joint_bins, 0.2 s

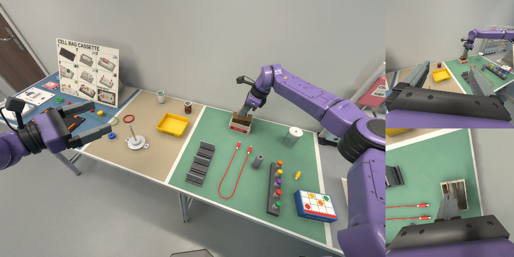R joints 92 43 82 61 80 86 -70, 659 -297 101, 14 24 -96, 87 -50 1, 2. L joints 139 99 46 130 -35 -31 130, 484 212 303, 59 -79 -16, -81 -57 -13, 94. Torso joints 759. Base. Camera 128 -9 623, 66 -8 -75, -11 -99 0

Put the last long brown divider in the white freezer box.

126 128 128 127 128 126 128 0 128 128 128 128 128 128 128 255 128 128 128 128
